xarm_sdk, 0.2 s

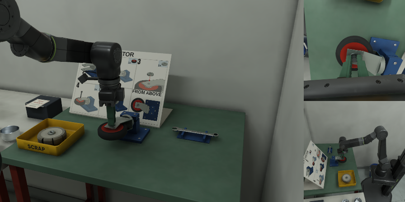R 566 13 104, 0 0 -100, 89 45 0, 12. Base. Camera -78 -539 518, 79 48 -38, 52 -85 0
arm.set_servo_cartesian([565.7, 12.5, 103.8, -179.9, 0.2, 117.1])
arm.set_gripper_position(91)
base.move(0.0, 0.0, 0.0)

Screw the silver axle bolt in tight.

arm.set_servo_cartesian([565.1, 12.3, 104.3, -179.8, 0.2, 91.1])
arm.set_gripper_position(0)
base.move(0.0, 0.1, 0.0)
